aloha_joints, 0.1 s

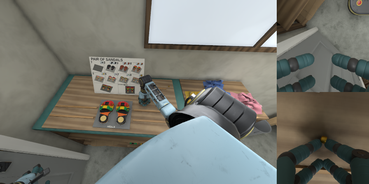R joints 4 13 11 90 16 -104 117, 387 -341 883, -13 10 -99, -60 -80 0, 3, tips 18 -9 132, 19 10 131, -19 7 131, -19 -6 131. L joints -18 8 13 128 13 -101 -6, 343 315 962, 17 0 -98, -98 0 -17, 22, tips 19 19 109, 19 -19 109, -19 -19 109, -19 19 109. Torso joints 873. Base. Head -40 53. Camera 109 -48 1565, 46 -39 -80, -64 -77 0
[-0.320, 0.139, 0.226, 2.232, 0.230, -1.762, -0.097, 0.19, 0.019, 0.019, 0.109, 0.019, -0.019, 0.109, -0.019, -0.019, 0.109, -0.019, 0.019, 0.109, 0.066, 0.219, 0.189, 1.568, 0.280, -1.818, 2.037, 0.03, 0.018, -0.009, 0.132, 0.019, 0.010, 0.131, -0.019, 0.007, 0.131, -0.019, -0.006, 0.131, 0.873, 0.000, 0.000, 0.000, -0.697, 0.926]

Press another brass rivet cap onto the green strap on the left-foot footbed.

[-0.320, 0.139, 0.226, 2.232, 0.230, -1.762, -0.097, 0.19, 0.019, 0.019, 0.109, 0.019, -0.019, 0.109, -0.019, -0.018, 0.109, -0.019, 0.018, 0.108, 0.063, 0.213, 0.202, 1.561, 0.275, -1.809, 2.057, 0.00, 0.019, -0.006, 0.131, 0.019, 0.005, 0.129, -0.019, 0.003, 0.129, -0.019, -0.003, 0.129, 0.873, 0.000, 0.000, 0.000, -0.695, 0.926]
